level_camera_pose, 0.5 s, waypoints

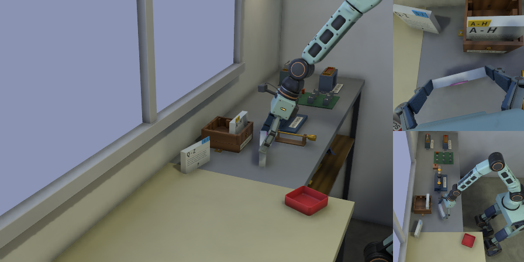R 214 694 1542, -38 92 5, 13 0 99, 138. Base. Camera 1551, 0 39 92, 100 0 0
R554673635462592505513500599138 B500500500

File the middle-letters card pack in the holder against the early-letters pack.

R554673635461592505513500599117
